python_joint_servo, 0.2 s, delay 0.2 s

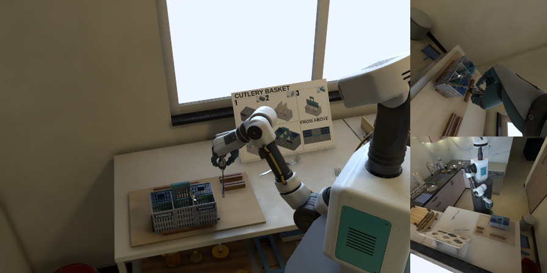R joints 25 -2 122 15 -103 -44, 509 -184 264, 32 -18 -93, 68 73 10, 13, tips 15 26 124, 16 64 125, 7 45 62, -10 43 56, -22 42 51. Torso joints 458. Base. Camera -132 721 1129, 51 -65 -56, -82 -57 -7
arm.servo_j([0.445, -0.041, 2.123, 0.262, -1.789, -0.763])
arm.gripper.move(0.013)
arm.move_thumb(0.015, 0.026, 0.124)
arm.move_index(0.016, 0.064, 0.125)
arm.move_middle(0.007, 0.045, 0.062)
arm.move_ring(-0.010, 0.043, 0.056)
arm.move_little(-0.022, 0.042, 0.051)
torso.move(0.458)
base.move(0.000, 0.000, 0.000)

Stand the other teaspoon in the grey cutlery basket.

arm.servo_j([0.518, 0.012, 1.970, 0.535, -1.699, -1.175])
arm.gripper.move(0.000)
arm.move_thumb(0.017, 0.046, 0.119)
arm.move_index(0.018, 0.047, 0.120)
arm.move_middle(0.007, 0.044, 0.063)
arm.move_ring(-0.010, 0.042, 0.056)
arm.move_little(-0.021, 0.042, 0.051)
